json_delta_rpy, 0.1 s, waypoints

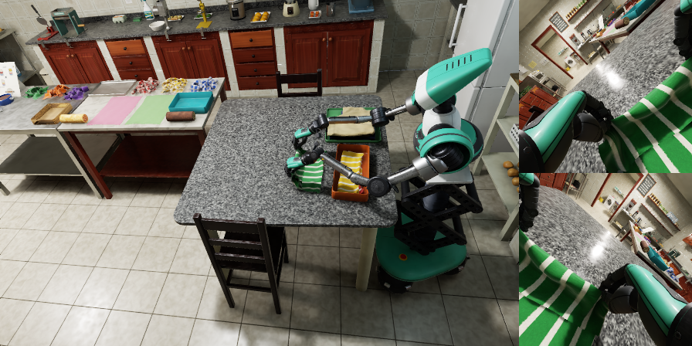R 723 -128 855, 20 2 -98, 97 10 20, 0, tips 15 52 120, 24 58 126, 4 56 126, -12 50 122, -27 53 109. L 727 88 856, 22 -2 -98, -97 10 -22, 0, tips 16 -48 121, 24 -55 126, 4 -53 125, -13 -48 122, -27 -50 109. Base. Camera 431 1391 2109, 26 -69 -68, -96 -23 -13

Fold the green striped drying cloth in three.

{"right": {"position": {"x": 30.9, "y": -0.6, "z": -24.1}, "rotation": {"roll": 0.8, "pitch": -4.3, "yaw": 0.1}, "thumb": {"thumb_x": 4.7, "thumb_y": 22.0, "thumb_z": -13.9}, "index": {"index_x": -4.8, "index_y": -22.2, "index_z": -10.3}, "middle": {"middle_x": 1.2, "middle_y": -12.1, "middle_z": -6.2}, "ring": {"ring_x": 0.0, "ring_y": -0.1, "ring_z": 0.0}, "little": {"little_x": 0.0, "little_y": 0.6, "little_z": 0.0}}, "left": {"position": {"x": 30.6, "y": -1.2, "z": -24.8}, "rotation": {"roll": -0.3, "pitch": -4.2, "yaw": 0.0}, "grip": 0.01, "thumb": {"thumb_x": 4.3, "thumb_y": -26.4, "thumb_z": -16.3}, "index": {"index_x": -5.4, "index_y": 21.7, "index_z": -10.3}, "middle": {"middle_x": 1.1, "middle_y": 10.1, "middle_z": -5.2}, "ring": {"ring_x": 0.0, "ring_y": -0.8, "ring_z": 0.0}, "little": {"little_x": -0.1, "little_y": -0.8, "little_z": 0.0}}, "base": {"forward": 0.0, "left": 0.4, "turn_left": 0.0}}
